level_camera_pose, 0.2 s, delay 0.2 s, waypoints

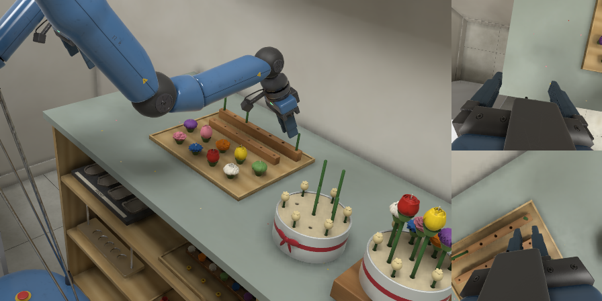R 228 630 1177, 39 91 17, 41 0 -91, 22. L -377 545 1374, 27 91 31, 69 4 -72, 94. Base. Camera 739, 4 52 86, 100 -8 0
R557657544539591517541500409022 L406636594527591531569504428094 B500500500

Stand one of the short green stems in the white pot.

R562662546539590518542500409022 L406636594526592530569504428094
